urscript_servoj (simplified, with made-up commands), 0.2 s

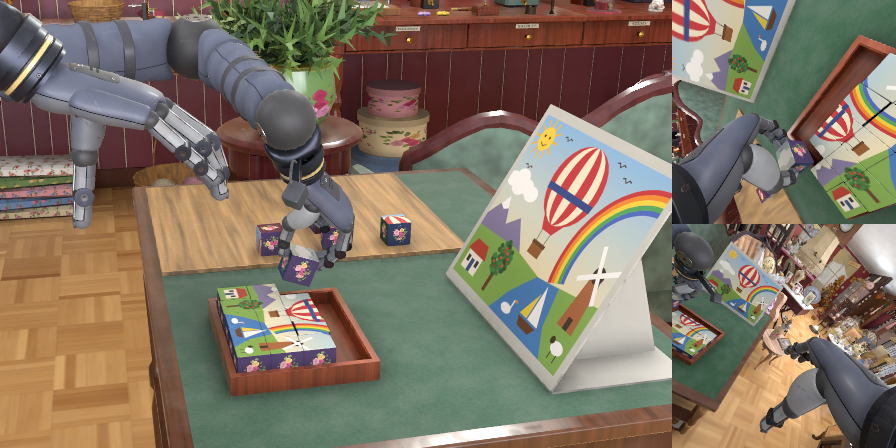R joints 77 60 -39 134 74 -92 47, 444 -195 313, 20 6 -98, 93 32 21, 96, tips 15 -12 123, 21 106 124, 4 106 125, -13 107 122, -28 104 102. L joints 91 36 -98 97 67 -100 67, 530 225 95, -42 31 -85, -89 -31 33, 36, tips 15 -21 124, 23 -71 125, 6 -72 125, -11 -43 56, -22 -42 51. Torso joints 596. Camera 670 -951 578, -8 93 -35, 100 9 2
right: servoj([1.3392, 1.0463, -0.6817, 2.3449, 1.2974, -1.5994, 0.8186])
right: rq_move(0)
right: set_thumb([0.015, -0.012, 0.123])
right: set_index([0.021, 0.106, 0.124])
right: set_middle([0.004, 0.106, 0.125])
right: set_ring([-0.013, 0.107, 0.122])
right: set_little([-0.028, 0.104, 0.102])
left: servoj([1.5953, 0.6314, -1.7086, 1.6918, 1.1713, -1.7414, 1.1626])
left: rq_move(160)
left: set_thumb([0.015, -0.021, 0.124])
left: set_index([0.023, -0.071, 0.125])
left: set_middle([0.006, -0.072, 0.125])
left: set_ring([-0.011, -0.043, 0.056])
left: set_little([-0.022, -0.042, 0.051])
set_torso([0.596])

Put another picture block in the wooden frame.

right: servoj([1.3402, 1.0453, -0.6820, 2.3456, 1.2973, -1.6007, 0.8198])
left: servoj([1.5815, 0.6683, -1.6954, 1.7286, 1.1556, -1.7055, 1.2001])
left: rq_move(199)
left: set_thumb([0.015, -0.031, 0.123])
left: set_index([0.023, -0.066, 0.124])
left: set_middle([0.006, -0.066, 0.123])
left: set_little([-0.021, -0.041, 0.052])
